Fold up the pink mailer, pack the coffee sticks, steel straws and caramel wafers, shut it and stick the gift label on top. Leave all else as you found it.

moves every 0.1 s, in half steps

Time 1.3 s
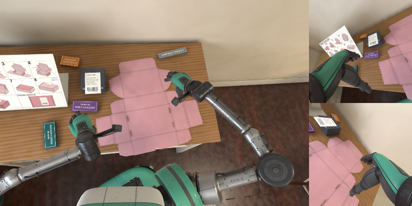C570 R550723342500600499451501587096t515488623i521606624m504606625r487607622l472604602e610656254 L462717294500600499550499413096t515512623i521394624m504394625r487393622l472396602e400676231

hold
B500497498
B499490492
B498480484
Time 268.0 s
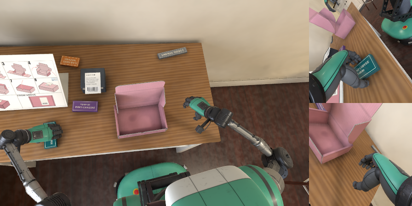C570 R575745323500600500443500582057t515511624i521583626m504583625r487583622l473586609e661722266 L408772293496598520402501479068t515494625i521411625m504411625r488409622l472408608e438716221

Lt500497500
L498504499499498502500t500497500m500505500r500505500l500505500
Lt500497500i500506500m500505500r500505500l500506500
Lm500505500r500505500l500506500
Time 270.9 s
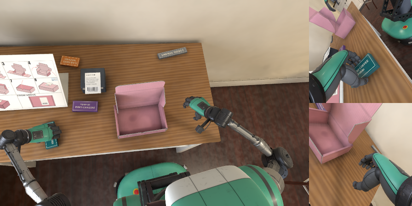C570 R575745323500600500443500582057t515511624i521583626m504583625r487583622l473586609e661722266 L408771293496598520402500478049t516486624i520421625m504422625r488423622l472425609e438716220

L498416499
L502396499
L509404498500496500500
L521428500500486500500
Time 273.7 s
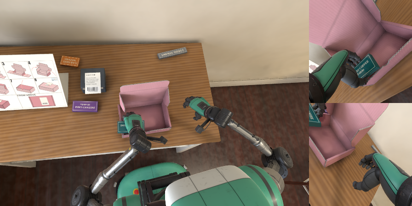C570 R575745323500600500443500582057t515511624i521583626m504583625r487583622l473586609e661722266 L508749304479598499502500400049t514486624i521421625m504422626r487422622l472425609e462740227

L571508543
L538530556t500482497
L507554558
L495576538
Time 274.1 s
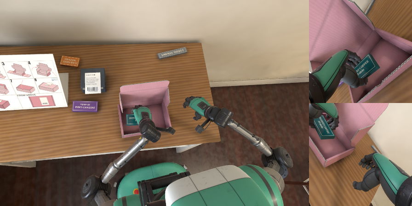C570 R575745323500600500443500582057t515511624i521583626m504583625r487583622l473586609e661722266 L515757315479598499502499400049t515486624i521421625m504422626r487422622l472425609e471742236

L496588515
L496578501
L496556499t500486498i500504499m500507498r500503500
L498530499t500495500i500501500m500502500r500501500
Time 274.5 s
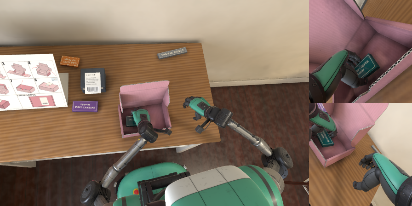C570 R575745323500600500443500582057t515511624i521583626m504583625r487583622l473586609e661722266 L514771316479598499502499400050t515486624i521421625m504422626r487423622l472425609e470744230

Lt500501500i500499500m500499500r500499500l500499500
Li500499500m500499500r500498500l500498500
L499500498t499501500i500498500m500498500r500498500l500497500
Lt500502500i500497500m500498500r500497500l500497500
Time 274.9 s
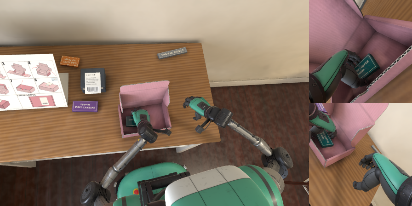C570 R575745323500600500443500582057t515511624i521583626m504583625r487583622l473586609e661722266 L514772316479598499502500400054t515489624i521419625m504420626r487421622l472423609e470744229

Lt500505500i500494500m500493500r500493500l500493500
Lt500506500i500493500m500493500r500492500l500488500
Lt500504500i500495500
Li500499500
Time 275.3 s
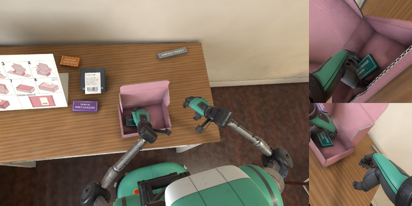C570 R575745323500600500443500582057t515511624i521583626m504583625r487583622l473586609e661722266 L514772316479598499502500400066t515494624i521412625m504413626r487413622l472411609e470744229

hold
hold
R518472516506506502500 L501454498i500499500m500499500r500499500l501499500
R534444533509514505500 L500408494501498498500t500501500r500498500l501498499e496486530
R542432537510518507500 L499388487502500494500
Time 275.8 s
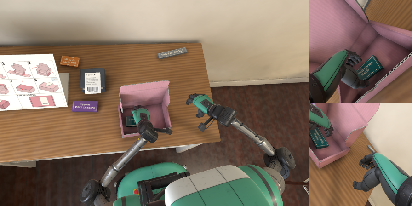C570 R579739326498600504447496585057t515511624i521583626m504583625r487583622l473586609e663719266 L514762316480598500502500400067t515494624i521412625m504412626r487412622l473411609e470743232

R542434537510518507500 L496392478500502492500t500501500i500499500m500498500
R540436534511516505500 L492396469500504485500t500501500l499497499
R537438531511516505500 L485396465499508481500t500502500i500498500r501499500l499496499
R524460519 L472398467499516483500
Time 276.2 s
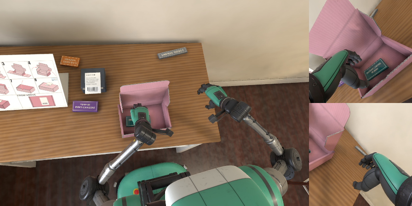C570 R587725334494599512458487590057t515511624i521583626m504583625r487583622l473586609e667714265 L513740310490599501499501400070t515496624i521411625m504410626r487410622l473410609e469741236

R509486507502504501500 L460402474497524487500m500499500r500498500e464470519
L446412477497528489500e432450512
L435422480498528491500t500502500i500498500m500497500r500498500l500498499e411434492
L421440480499528496500e401426460
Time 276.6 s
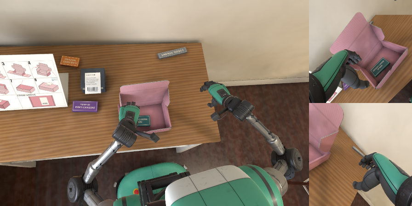C570 R588724335494599513460486590057t515511624i521583626m504583625r487583622l473586609e667714266 L503722305498600501481500402072t515497624i521410625m504409626r487409622l472408608e456731237

L408458480499526498500t500503500i500497500m500497500r500498500l500497499e406428434
R501500498 L398474479499524498500r500498500e432450425
L400482484499522498500t500502500e463474433
L436490490
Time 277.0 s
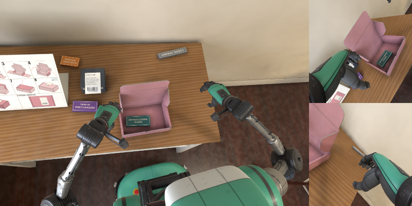C570 R588724335494599513460486590057t515511624i521583626m504583625r487583622l473586609e667714265 L482715301500600500463500407078t515500624i521407625m504407626r488406622l472405607e441721223

L476496497500504500500
hold
L502500501
hold
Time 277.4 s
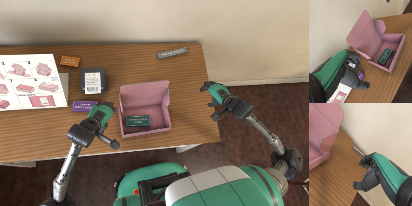C570 R588724335494599513460486590057t515511624i521583626m504583625r487583622l473586609e667714265 L479715301500600500461500408079t515500624i521407625m504407626r488406622l472405607e441720221

B506505498
B515514496
B524523493
B530528491
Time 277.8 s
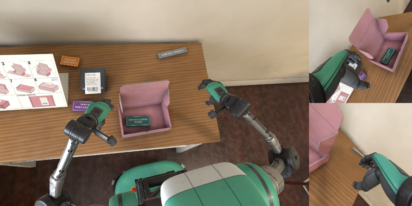C570 R584723338494599513461485591057t515511624i521583626m504583625r487583622l473586609e661714268 L475714305500600501460500408079t515500624i521407625m504407626r488406622l472405607e434720227

B532529490
B530527491
B524521493
B514513495
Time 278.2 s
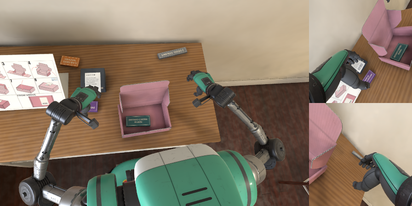C570 R572724348495599513463486592057t515511624i521583626m504583625r487583622l473586609e649714275 L462715318500600500458500409079t515500624i521407625m504406626r488406622l472405607e421720240

hold
hold
hold
hold
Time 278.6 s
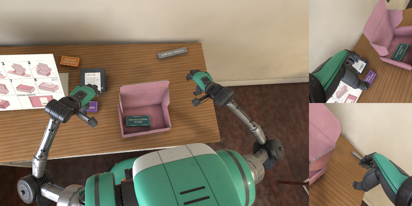C570 R572723348495599513464486592057t515511624i521583626m504583625r487583622l473586609e647714276 L462714318500600501457500409079t515500624i521407625m504406626r488406622l472405607e420720241

hold
hold
hold
hold
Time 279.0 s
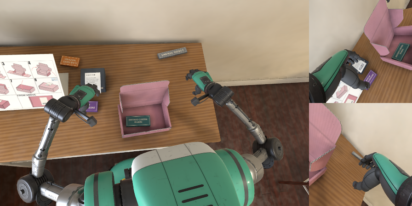C570 R571724349495599513463486592057t515511624i521583626m504583625r487583622l473586609e647714276 L461715319500600500458500409079t515500624i521407625m504406626r488406622l472405607e420720241

R500504500 L500504500
R500518502e500516502 L500518502e487504493
R500538502498500500500e501534504 L500538502498500500500e480512491
R500552500e503546503 L500552502e478522491
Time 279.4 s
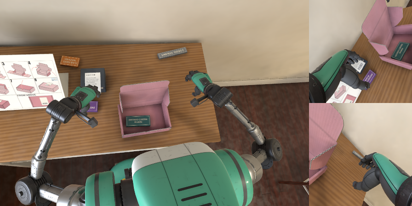C570 R572728349495599512463487592057t515511624i521583626m504583625r487583622l473586609e647717276 L461719319500600500458500409079t515500624i521407625m504406626r488406622l472405607e418721240

R500554502e504546501 L500554502e480526487
R500548500e503544503 L500546500e483528492
R500540498e503544505 L500538498e484528496
R500532498e502542509 L500532498e484524498
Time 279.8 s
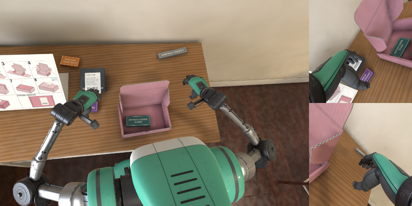C570 R572739349495599512463487592057t515511624i521583626m504583625r487583622l473586609e648727276 L461730319500600499458500409079t515500624i521407625m504406626r488406622l472405607e414727238

R500520498e503538513 L500522498e481516502
R500502498502500500500e502520511 L500504498502500500500e485502501
Le493494496
hold
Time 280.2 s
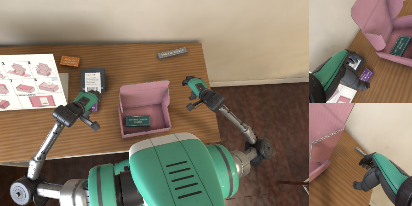C570 R572741349495599513463486592057t515511624i521583626m504583625r487583622l473586609e649732278 L461732319500600501458501409079t515500624i521407625m504406626r488406622l472405607e411728238

hold
hold
R494506544 L487506536501486506500
R488508584500502500500e465514560 L476508568501472513500e502492554
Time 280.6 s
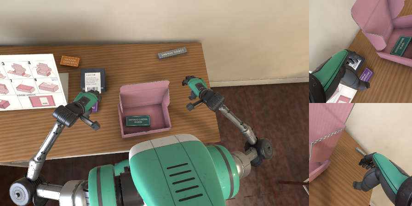C570 R571741351495599513464486592057t515511624i521583626m504583625r487583622l473586609e648732280 L460732321498600501461500408079t515500624i521407625m504406626r488406622l472405607e411727240

R484508601 L469508585503466515500
R482510601500502500500 L469508585505466515500
R485508599500502500500 L468508585505468515500
R486508595 L465510586505472515500
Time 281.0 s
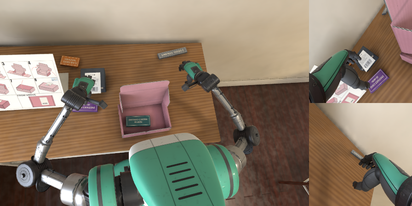C570 R568743373496599512465487593057t515511624i521583626m504583625r487583622l473586609e637736295 L453734339487599500484498401079t515500624i521407625m504406626r488406622l472405607e414728255

R484512595502504500500 L460514589505478515500
R483516599 L455518592503482515500
R481520598502504500500 L451522595503486513500
R481522596 L449522595503488513500
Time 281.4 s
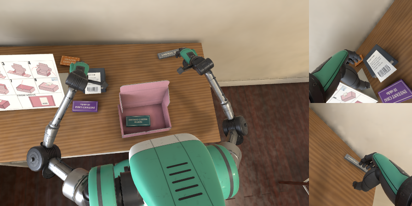C570 R565747394496599512467488594057t515511624i521583626m504583625r487583622l473586609e624737306 L444738359477597499498499400079t515500624i521407625m504406626r488406622l472405607e421728268

R482524594502504500500 L449524593502490511500
R482524594 L449528593502492511500
R480526594504504501500 L448534590502492509500
R481524588 L446540588503494505500
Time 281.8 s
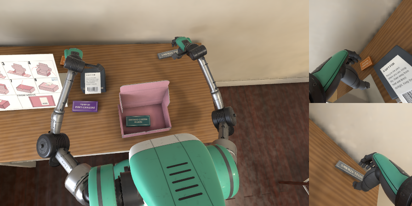C570 R561752414495599512469488594057t515511624i521583626m504583625r487583622l473586609e610733315 L433744379471596497505498400079t515500624i521407625m504406626r488406622l472405607e428726280

R489516555502502499500 L446544588503496503500
L450544581503496503500
L470526548
R500498498 L490508516
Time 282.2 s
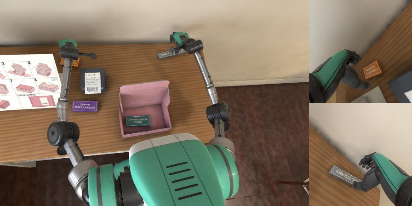C570 R560755421496599512470487594057t515511624i521583626m504583625r487583622l473586609e605731318 L423752394470595496508499400079t515500624i521407625m504406626r488406622l472405607e437722289

hold
hold
L498500500500500500500
hold
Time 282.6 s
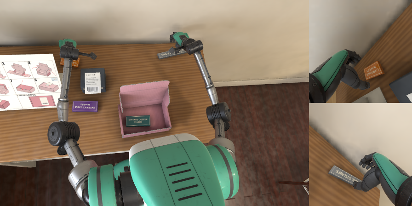C570 R560755421496599513470487594057t515511624i521583626m504583625r487583622l473586609e605731318 L423753394470595497508500400079t515500624i521407625m504406626r488406622l472405607e437722289

R502522500t500503500i500499500m500499500r500499500l500499500 L501518502
R506562501501498502500t501508500i500497500m500498500 L503550507500498500500
R506584501t500501500i500500499m500499500r500498500l500498500 L500570508t500499500
R503578503t500506500i500497500m500498500r500498500l500498500 L500568508502498500500
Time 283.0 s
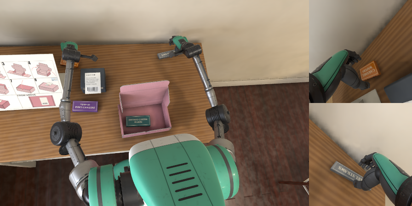C570 R561765421495599513469486594051t515515624i521581625m504582626r487582622l473584609e605735316 L423761395470595496509499400079t515500624i521407625m504406626r488406622l472405607e439725290

R500550500t500498500i500499500 L501558504t500498500i500501500r500501500l500501501
R500522498 L500548500t500493501i500504501m500502500
Rt500497500 L500534500t500497500i500501500m500501499
Rt500497500 L502516500t500492500i500504500m500502499
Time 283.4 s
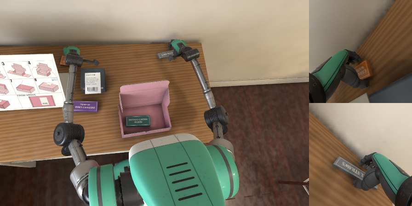C570 R561772421495599513469486594050t515515624i521580625m504580626r487581622l473583609e604737315 L423772396470595497510500400072t515495625i521409626m504408625r488407622l472406607e441728289

Lt500503500i500499500m500500499
Lt500504500i500498500m500500501
Rt500504501i500495500m500495500r500495500l500494500 Lt500498500i500503500m500505501r500504500l500510502
Lt500498499i500503499
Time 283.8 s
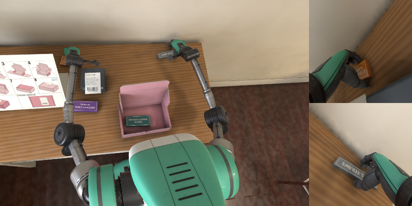C570 R561772421495599513469486594050t515515624i521579625m504579626r487580622l473581609e604737315 L423773396469595497510500400073t515497625i521409626m504409626r488408622l472408608e441729289

Rt500504500i500495500m500495500r500495500l500494500 Lm500505500r500504500l500509501
Rt500505500i500495500m500495500r500495500l500494500 Lt500497500i500504500m500505500r500504500l500505500
Rt500505500i500495500m500495500r500495500l500494500 Lt500495500i500506500m500505499r500504500l500505500
Ri500495500m500495500r500495500l500495500 Lm500505499r500504500l500505500
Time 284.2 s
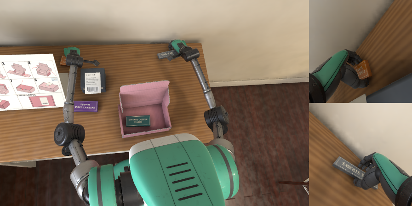C570 R561772421495599513469486594038t515519625i521572626m504572626r487573622l473573609e604737315 L423772396469595497510500400061t515492624i521415625m504416626r488413622l472419609e441729289

Rt500505500i500495500m500494500r500495500l500495500 Lt500496500i500505500m500505500r500504500l500505500
Rt500506500i500495500m500495500r500495500l500495500 Lt500496500i500505500m500505500r500505500l500505500
Ri500494500m500497500r500495500l500495500 Lt500501500i500505500m500499500r500505500l500505500
Rt500505499i500498499m500498499r500494500l500496500 Li500505500m500499500r500505500l500505500
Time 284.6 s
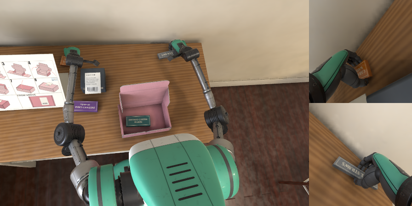C570 R561772421495599513469486594031t515522625i521568626m504568626r487568622l472567609e604737315 L423772396469595497510500400054t515490624i521421625m504419625r488419622l472425609e441729289

Rt500511497i500495498m500497498r500498499 Li500505500r500505500l500505500
Rt501518495i500492498m500495498r500497499 Lt500492500i500502500m500503500r500505500l500497500
Rt501520495i500492498 Lt501484499i500504500m500504500
Ri499491498m500494498r500498499 Lt501479498i500506499m500506499r500503499
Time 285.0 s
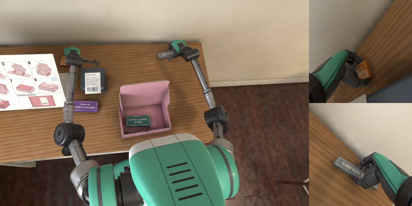C570 R561772421495599513469486594030t515523624i521568625m504568625r487567622l472565609e604737315 L423772396469595497510500400053t515489625i521423626m504420625r488423622l472425609e441729289

Lt501482498i500508499
Lt500481497i500511498m500507498r500504499l500501500
Rr501498500 Lm500507499r500503499
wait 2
R504462491 L500456500
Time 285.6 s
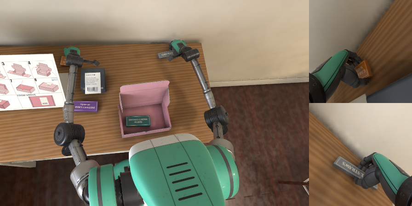C570 R561772421495599513469486594030t515523624i520568625m504568625r488567622l472565609e604737315 L423772396469595497510500400051t516487624i521423625m504420625r487423621l472425609e441729289

R509426480500502500500 L500410498e485466505
R516416457500504500500 L501388494
R523430436500506500500 L505398487
R525454420500506500500e566512464 L518422467
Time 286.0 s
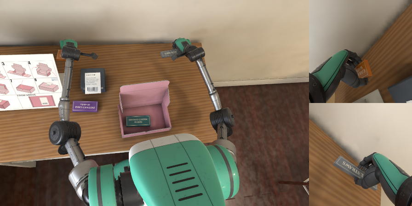C570 R564757413496599514472485595029t515524624i520568625m503568625r488566622l472564609e612737312 L424753395470595498510501400051t516487624i521422625m504420626r488426621l472425609e438722290

R525474411e570512457 L532446444
R523488405498502501500e567512450 L541470421
R522492400 L548480411498502500500
R524494399498502500500 L552490403498504500500
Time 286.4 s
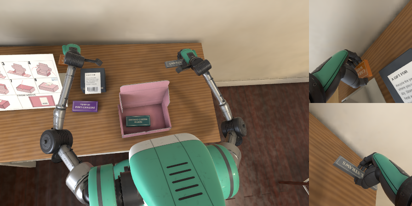C570 R568753393496599515474485595029t515524624i520568625m503568625r488566622l472564609e627739301 L432744380469595498509501400051t516487624i521422625m504420626r488426621l472425609e429726280

R524496401 L552494403498506500500
R524496401 L552498403498508500500e463512440
R522496400498502500500 L550502403496510499500
R524496401 L550504401496512499500
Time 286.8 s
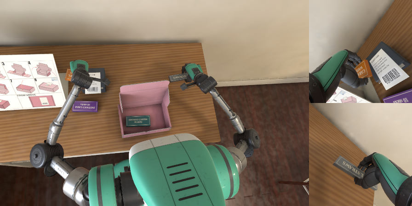C570 R573752372496599515475485596029t515524624i520568625m503568625r488566622l472564609e641737288 L443743360469595500503501400051t516487624i521422625m504420626r488426621l472425609e421730267

R525498405 L550508401498514500500
R523500427 L546512400498512500500
R521502456498502501500 L542514403498510500500
R515502481 L536518418497508497500
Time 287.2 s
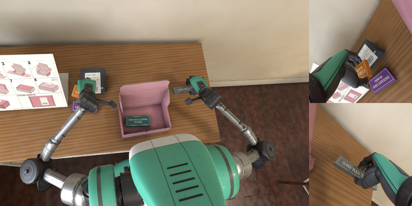C570 R578752357496599515476485596029t515524624i520568625m503568625r488566622l472564609e651730275 L452745339468595503494501400051t516487624i521422625m504420626r488426621l472425609e415730253

R506502493498500500500 L527520439497506497500
L517514465t499482498r500501500
hold
hold
